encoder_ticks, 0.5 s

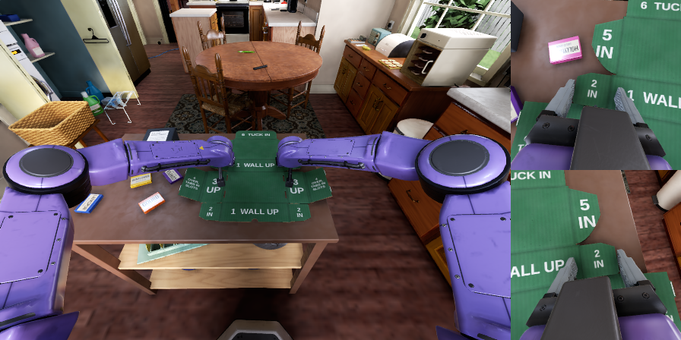R joints 113 15 47 81 -89 -59 88, 683 -120 830, 62 -14 -77, 1 -98 19, 76. L joints 106 26 58 85 -97 -68 89, 678 157 830, 61 16 -77, 3 -98 -18, 76. Torso joints 632. Base. Head 2 46. Camera 129 2 1350, 70 2 -72, 3 -100 0
3334,2218,2582,2972,1032,1379,3049,76,3258,2344,2709,3019,950,1271,3062,76,632,0,0,2048,2068,2569

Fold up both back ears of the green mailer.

3343,2304,2669,2996,1085,1502,3000,75,3261,2413,2797,3039,1007,1399,3024,75,632,0,0,2048,2068,2569
